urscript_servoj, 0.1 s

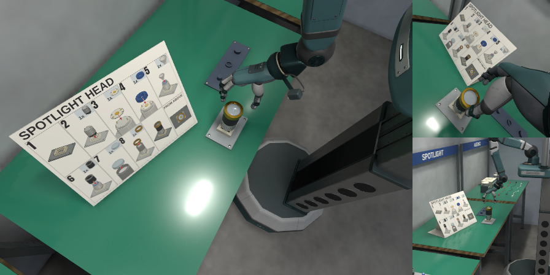R joints -20 63 137 -58 14, 384 144 184, -2 14 -99, 99 16 0, 72, tips 15 3 125, 24 90 125, 7 90 126. Torso joints 908. Camera 345 534 757, 11 -39 -92, -89 -45 8
servoj([-0.3545, 1.0933, 2.3950, -1.0098, 0.2403])
rq_move(63)
set_thumb([0.015, 0.003, 0.125])
set_index([0.024, 0.090, 0.125])
set_middle([0.007, 0.090, 0.126])
set_torso([0.908])

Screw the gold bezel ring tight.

servoj([-0.3729, 1.0513, 2.4207, -0.9855, 0.1077])
rq_move(64)
set_index([0.024, 0.091, 0.125])
